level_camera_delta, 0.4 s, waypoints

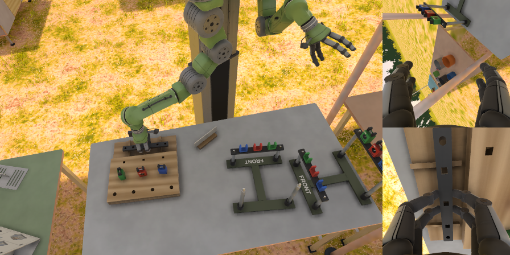R -325 1096 674, 0 100 0, 6 0 -100, 19, tips 18 -18 145, 18 17 145, -18 18 145, -18 -17 145. L 507 725 826, 64 63 -45, -35 75 56, 126, tips 18 74 147, 18 -74 147, -18 -74 147, -18 74 147. Base. Camera 1139, -7 81 58, 100 9 0

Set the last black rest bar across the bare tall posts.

R537444463499499499486t500519492i500473487m500473487r500528487 L501500500 B499500500
